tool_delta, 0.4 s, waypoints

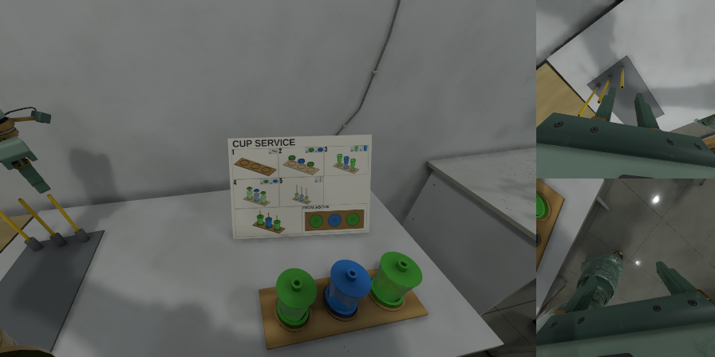R 398 304 -45, 1 100 0, 87 -1 -49, 102. L -542 315 393, 2 100 0, 84 -2 -55, 34. Base. Head 27 37. Camera 540, 0 60 80, 100 0 0

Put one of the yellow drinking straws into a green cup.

R500500500 L498491556501500500500 B500500500
